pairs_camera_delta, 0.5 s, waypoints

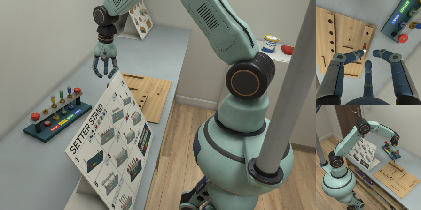R -227 -134 1105, -13 82 56, -90 -33 28, 26, tips 0 -21 146, 18 10 146, -18 10 146. Base. Camera 688, 10 -83 -56

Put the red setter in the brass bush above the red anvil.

position x=+10 y=+18 z=+24 rotation rx=-0.1 ry=-3.2 rz=-4.8 grip=-1 thumb thumb_x=+0 thumb_y=+0 thumb_z=+0 index index_x=+0 index_y=+0 index_z=+0 middle middle_x=+0 middle_y=+0 middle_z=+0 | base forward=+0 left=+0 turn_left=+0.0
